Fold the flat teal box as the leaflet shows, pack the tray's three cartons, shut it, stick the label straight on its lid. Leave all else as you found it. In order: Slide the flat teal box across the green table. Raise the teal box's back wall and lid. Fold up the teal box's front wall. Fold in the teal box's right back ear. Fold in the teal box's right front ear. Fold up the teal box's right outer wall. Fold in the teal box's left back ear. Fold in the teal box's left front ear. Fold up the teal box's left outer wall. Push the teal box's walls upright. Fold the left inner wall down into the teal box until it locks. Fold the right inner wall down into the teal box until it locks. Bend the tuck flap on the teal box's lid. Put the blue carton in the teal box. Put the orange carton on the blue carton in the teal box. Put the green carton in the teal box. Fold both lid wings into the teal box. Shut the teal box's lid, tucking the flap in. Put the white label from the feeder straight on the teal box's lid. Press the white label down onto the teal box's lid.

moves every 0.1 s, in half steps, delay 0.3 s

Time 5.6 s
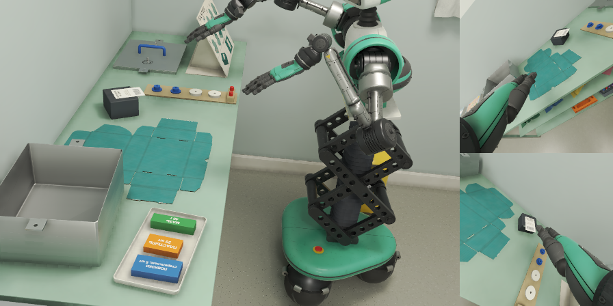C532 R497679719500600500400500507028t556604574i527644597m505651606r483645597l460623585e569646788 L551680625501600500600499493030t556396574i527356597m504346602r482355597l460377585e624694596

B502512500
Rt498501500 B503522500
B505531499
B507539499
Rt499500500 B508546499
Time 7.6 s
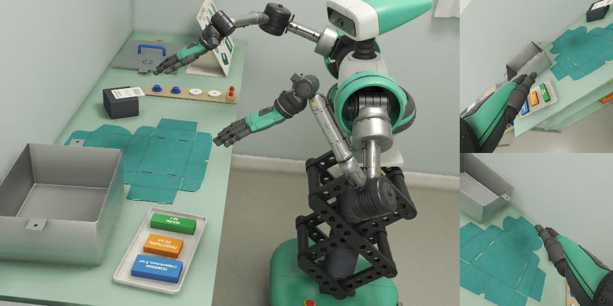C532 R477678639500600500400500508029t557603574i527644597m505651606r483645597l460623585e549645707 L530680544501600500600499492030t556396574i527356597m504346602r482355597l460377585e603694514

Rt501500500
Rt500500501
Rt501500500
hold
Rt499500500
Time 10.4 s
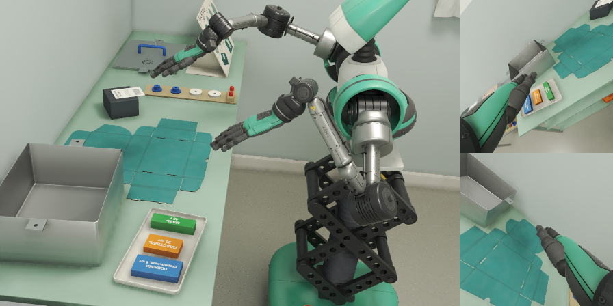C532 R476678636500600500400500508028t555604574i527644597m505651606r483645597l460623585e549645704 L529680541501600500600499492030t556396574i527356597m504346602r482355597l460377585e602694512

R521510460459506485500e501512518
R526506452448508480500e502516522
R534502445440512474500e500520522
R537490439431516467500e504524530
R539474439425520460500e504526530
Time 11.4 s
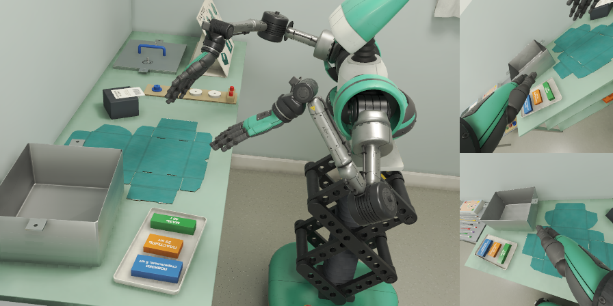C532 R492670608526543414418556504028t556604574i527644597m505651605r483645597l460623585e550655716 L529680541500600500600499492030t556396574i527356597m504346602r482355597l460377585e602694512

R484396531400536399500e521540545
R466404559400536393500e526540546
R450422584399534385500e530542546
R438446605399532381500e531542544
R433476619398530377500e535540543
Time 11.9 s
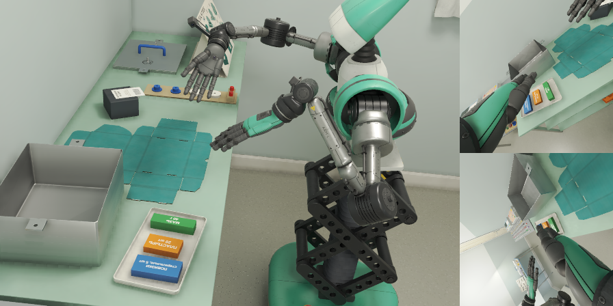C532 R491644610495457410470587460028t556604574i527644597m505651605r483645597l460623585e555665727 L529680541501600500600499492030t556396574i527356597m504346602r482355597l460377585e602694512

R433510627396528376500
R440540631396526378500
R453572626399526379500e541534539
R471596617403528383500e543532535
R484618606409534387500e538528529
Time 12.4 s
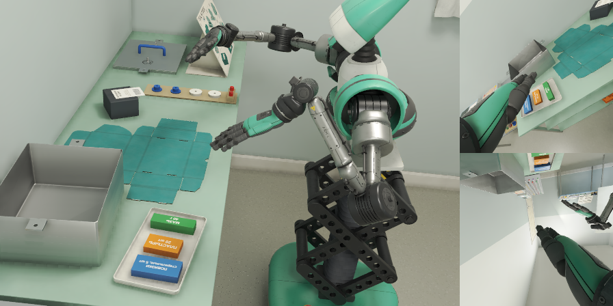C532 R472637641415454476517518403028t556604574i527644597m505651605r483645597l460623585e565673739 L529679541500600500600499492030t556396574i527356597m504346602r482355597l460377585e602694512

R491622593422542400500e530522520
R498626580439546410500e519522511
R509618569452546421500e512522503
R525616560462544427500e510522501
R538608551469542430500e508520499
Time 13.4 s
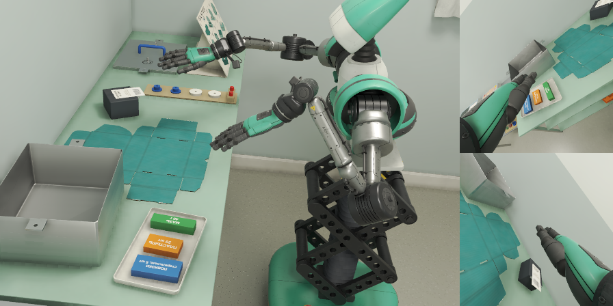C532 R476699685462592509412467466029t556604574i527644597m505651605r483645597l460623585e576685746 L529680541501600500600499492030t556396574i527356597m504346602r482355597l460377585e602694512

R547536512493518466500e502508498
R539528509494514472500e502508498
R529518508496510478500
R518512505499506486500
R508506501500504494500
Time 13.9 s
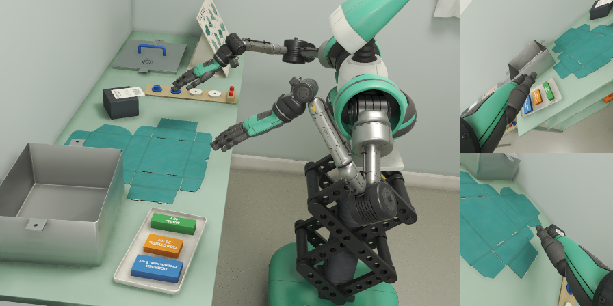C532 R491714690500600502401500488029t556604574i527644597m505651605r483645597l460623585e578688746 L529680541501600500600499492030t556396574i527356597m504346602r482355597l460377585e602694512

hold
hold
R500498500
hold
hold
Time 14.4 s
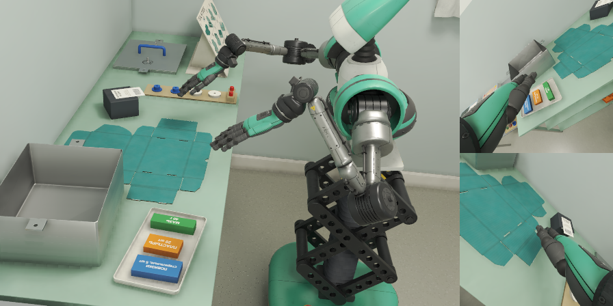C532 R495716690509600501401509492029t556604574i527644597m505651605r483645597l460623585e578688746 L529680541501600500600499492030t556396574i527356597m504346602r482355597l460377585e602694512

hold
Le492508505
Le483516509
Le479520512
R496504502 L493506509
R490510503 L480514522500502498500
R486514505 L465528539500504498500
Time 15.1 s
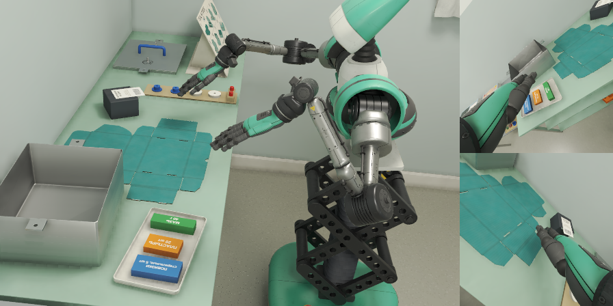C532 R495716690508600501401508492029t556604574i527644597m505651605r483645597l460623585e578688746 L529680541500600500600500492030t556396574i527356597m504346602r482355597l460377585e599697513

R482516505 L448540556500506498500e485478493
R479520508 L439546567500508498500
R471526508 L435548571500508498500
R469528508 L439546569500508500500
R471526508 L444542558500506500500e464464497
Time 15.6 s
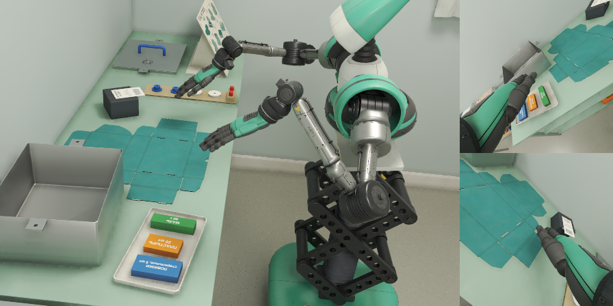C532 R491720692509600501401509492029t556604574i527644597m505651605r483645597l460623585e577689745 L519688552503600499599497488030t556396574i527356597m504346602r482355597l460377585e596691511

R473524510 L448540554502504500500e442518523
R471526508 L443542563502506500500e423554542
R467530509 L437546569502506498500
R467532509 L435550573500508498500
R467530513 L435548573500508500500
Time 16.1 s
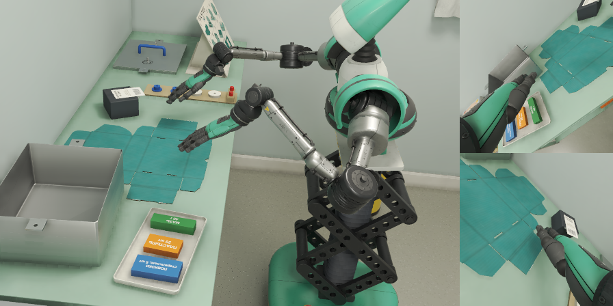C532 R483727694509600501401509492029t556604574i527644597m505651605r483645597l460623585e574692741 L504699568505600499598495483030t556396574i527356597m504346602r482355597l460377585e583687514

R475530508 L435550571500508500500
R480528506500500500500 L435550569500506500500
R484528503 L431550565500506500500
R484528505 L426552558500506500500
R490526503 L417552546500504500500
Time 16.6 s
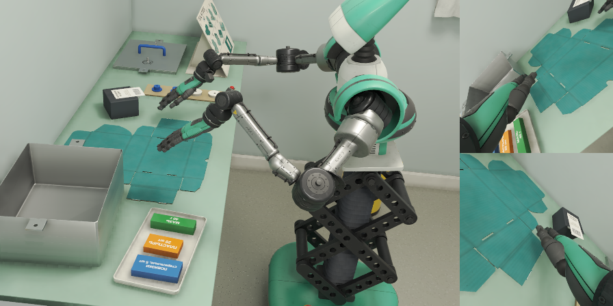C532 R475735696509600501401509492029t556604574i527644597m505651605r483645597l460623585e570694737 L487712586508600498597492476030t556396574i527356597m504346602r482355597l460377585e565698530

R494522502 L410552533
R496520502 L405552523500500502500
R496520500 L405554517
R498520500 L411556513
R498520500 L422556508
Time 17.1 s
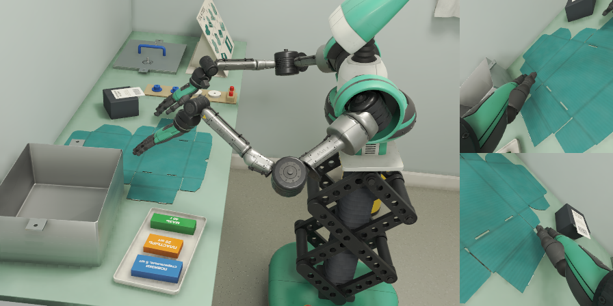C532 R473742697509600501401509492029t556604574i527644597m505651605r483645597l460623585e570696735 L465726597509600498596490474030t556396574i527356597m504346602r482355597l460377585e552700548

R498520500 L446556504
R498518500 L470554502
R500516500 L486552499500500502500
R500512500 L492548499
R500512500 L496540498
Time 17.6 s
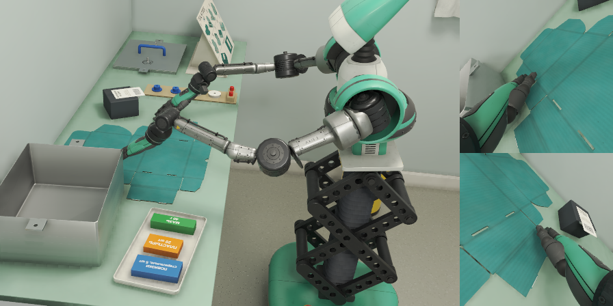C532 R472747697509600501401509492029t556604574i527644597m505651605r483645597l460623585e569698734 L447740600509600498596491473030t556396574i527356597m504346602r482355597l460377585e545696564

R500512500 L498530500
Rm500501498 L498516500
Rm500501498 Lm501501501
R500508500m500501497 L498504498
Rm500501497
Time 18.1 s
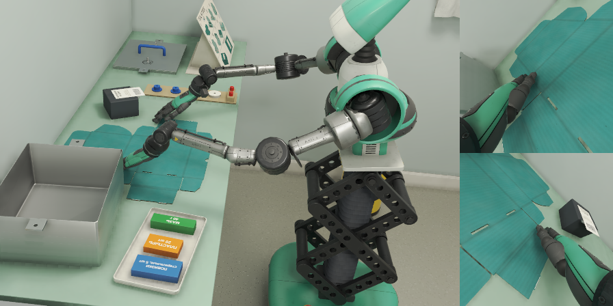C532 R472749697507600501401507492030t556604574i527644597m504653603r483645597l460623585e570699734 L446749600508600498596492473030t556396574i527356597m504346601r482355597l460377585e545698567

Rm500500497
R504506502m501496502 L504502500
R512502501m501498499 L512500499m500502502
R524500500m501497501 L526500498
R536498499m500499500 L540498499m500503503
R548498500500498498500e528492530 L556496500500498498500m500503504e530524452
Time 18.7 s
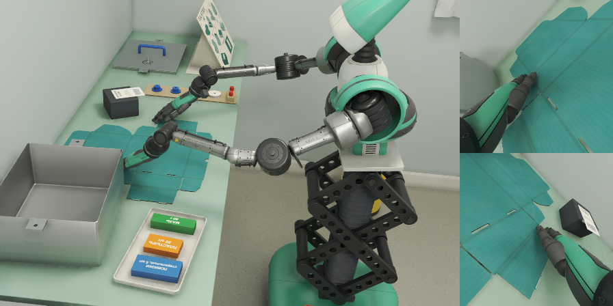C532 R472749697507600501401507492030t556604574i527644597m504654599r483645597l460623585e571699734 L447749600508600498596492473030t556396574i527356597m505345600r482355597l460377585e546699565

R556498504500496498500i500499501m500499501 L566498503
R561498507m500499502 L571500505500498498500
R565498507500498498500m500499503 L573500505500498498500
R567500507500498498500 L573500505500498498500
R567500507500496498500m500499503 L573500505500498498500
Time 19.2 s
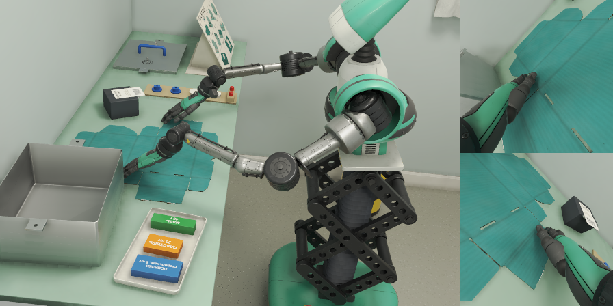C532 R483749697508600501401508491030t556604574i527644596m505654599r483645597l460623585e579698742 L460749600508600498596492475029t556396574i527356597m504346602r482355597l460377585e554706553

R567500507 L573500507
R567500507500498498500 L575500506502498498500
R565500507500498498500m500498503 L573500505502496498500
R563500507500496498500m500498504 L571502505
R559500508m500497504 L567500505m501501501e528500472
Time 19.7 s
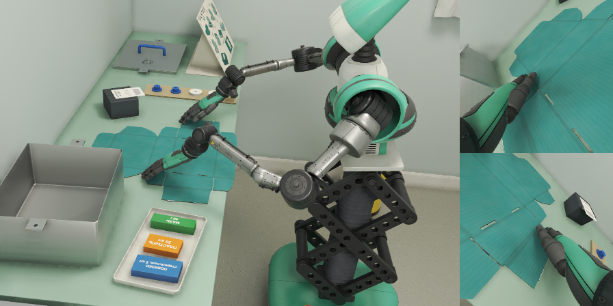C532 R501749699508600501401508488030t556604574i527643597m504655600r483645597l460623585e592694752 L479749602507600498597493477029t556396574i527356597m504347602r482355597l460377585e565711542

R555500506 L560500503500498496500e524496474
R544502505500498498500 L550500502
R536502503m500497503 L540502503500498498500m500501501
R526502504m500498502 L528502502
R518500503m500497503 L520500502
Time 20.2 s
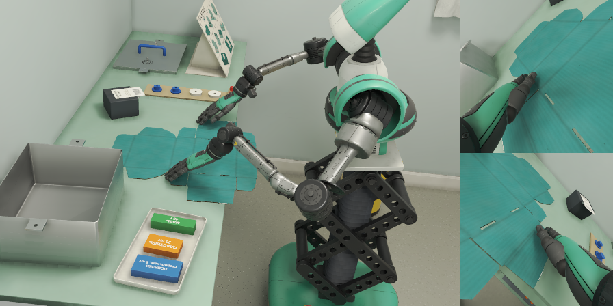C532 R516749701508600502401508486030t556604574i527643597m504654602r483645597l460623585e603686758 L496749603508600499597492479029t556396574i527356597m505347602r482355597l460377585e573712535

R510500501 L510500501
Rm500497504
Lm500502501
hold
R500500500m500498502 L500498500
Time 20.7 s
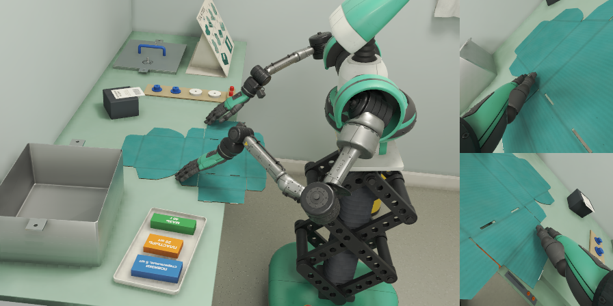C532 R521749702508600502401508486030t556604574i527643597m504654601r483645597l460623585e606684759 L502749603508600499598492480029t556396574i527356597m505347602r482355597l460377585e576712533

R496484500 L496480500m500501501
R488464501498498498500 L494460500500502500500m499500500
R464462505496488504500 L514456499502514502500m500500501
R439476511495478510500m500501499 L540470497504528504500
R425494514491472515500 L556488498504536506500m500499500
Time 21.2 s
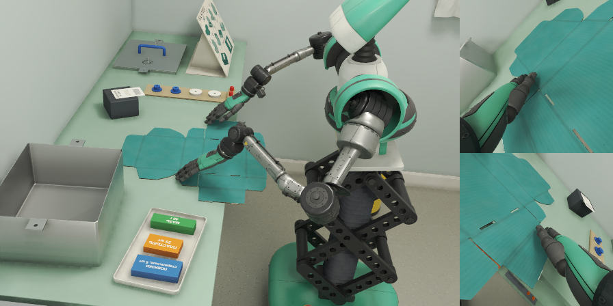C532 R521747702508600502401508486029t556604574i527643597m504652603r483645597l460623585e606683759 L502746603508600499598491480029t556396574i527356597m505348602r482355597l460377585e574711534

R419508514489470517500 L560500497504540506500
R417518514489470519500 L560506499506540504500
R413520513491468519500m500500499 L556508500506538504500
R411520511491468519500e448534470 L552508502506538506500
R409520511491468519500 L552508502506538506500
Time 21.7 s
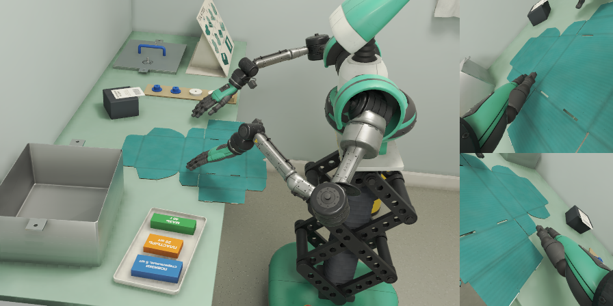C532 R503744704498600495407497464029t556604574i527643597m504653603r483645597l460623585e599688756 L513742603504600500588497453029t556396574i527356597m504346602r482355597l460377585e584704522

R407520511491468519500 L550508504506538504500
R406520509491470519500 L547508506506538504500
R410522507491474519500 L543508507506536504500
R416526504491478517500 L539508507504534504500
R436532499493488515500 L537508509504534504500
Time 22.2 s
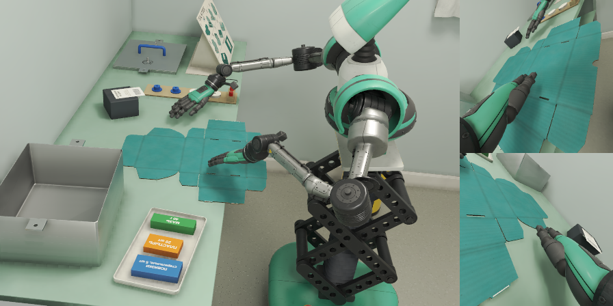C532 R479749707486598484423479440029t556604574i527643597m504653602r483645597l460623585e582699744 L527744604500600505566503425029t556396574i527356597m504346602r482355597l460377585e592694514

R465540493497502510500 L537508511506536506500
R490534495498510506500 L539508515506538506500
R500518498 L540510519504538506500
L534518520504534504500
L525532514504526502500
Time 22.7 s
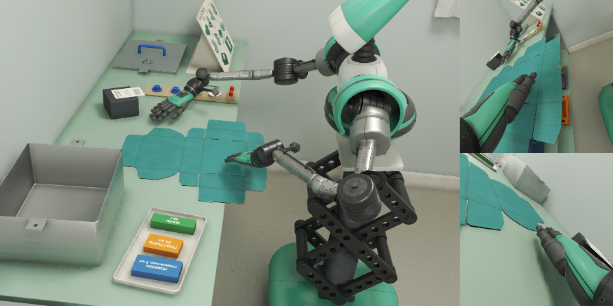C532 R463757706477594476433467434029t556604574i527643597m504653602r483645597l460623585e569704729 L537746607498599510538510408029t556396574i527356597m504346602r482355597l460377585e594689511

L515540509502516502500
L508542503
L504534502500502500500
L502526500m500500499
L500516500
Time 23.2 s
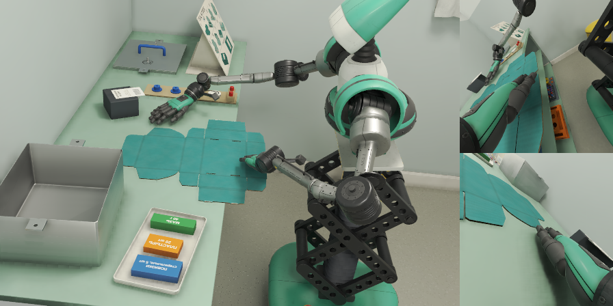C532 R462758705476594476432466435029t556604574i527643597m504653602r483645597l460623585e570704729 L544753610498599514515514402029t556396574i527356597m504346602r482355597l460377585e594694513

Lm501501501
hold
Lr500501501
hold
R499500492
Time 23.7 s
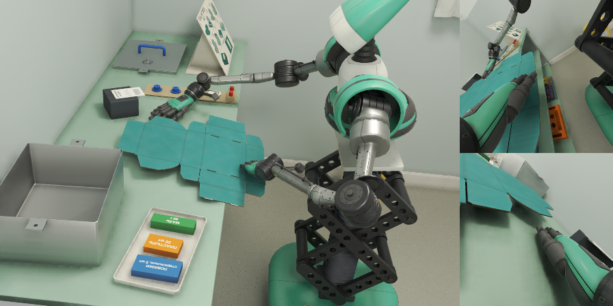C532 R463758706476594476432466435029t556604574i527643597m504653602r483645597l460623585e570704729 L544758611498599514515514402030t556396574i527356597m504346601r482354597l460377585e594696514

R500500476 Lr500502502
R500500454 Lm500501502
R499498436
R499500432e500504494 L500494500
R500500444e498500496 L500484500
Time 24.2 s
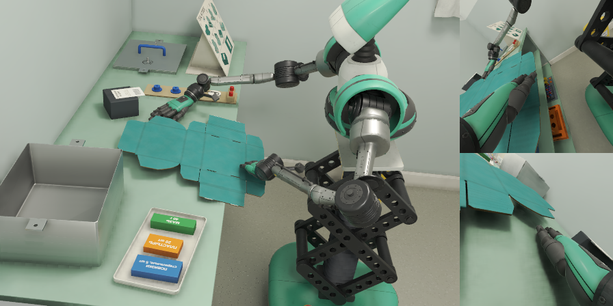C532 R462758701476594476432466435029t556604574i527643597m504653602r483645597l460623585e570705728 L544758611498599514515514402030t556396574i527356597m504346601r482355597l460377585e594696514

R499498466 L496468502
R499498486 L490450507500498500500m500498497r500499500
L471452518500492500500r500499499
L444472534500484500500
L423488548500478500500m500499498
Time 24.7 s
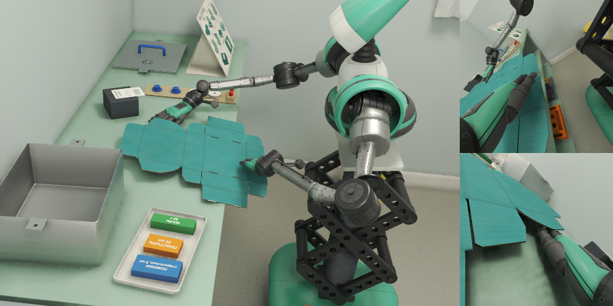C532 R462758689476594476432466435029t556604574i527643597m504653602r483645597l460623585e570705727 L543752611498599514515514402029t556396574i527356597m504347603r482356598l460377585e593694513

R500500500 L416494553500476500500r500501500
L421502548500478500500m500499498r500497496
L431514541502482500500m500497497
L452528530502488502500
L477540516500494502500
